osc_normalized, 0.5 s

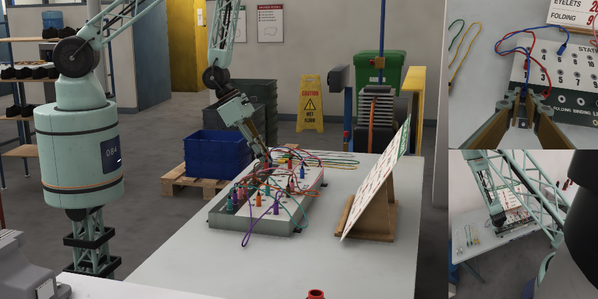R 651 186 82, 52 0 -85, 0 -100 0, 13. Base. Camera 1191 -1620 633, -35 90 -26, 94 35 -4

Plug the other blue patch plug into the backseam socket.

[-0.001, -0.003, 0.003, -0.003, -0.006, -0.002, 0.68, 0.000, 0.000, 0.000]
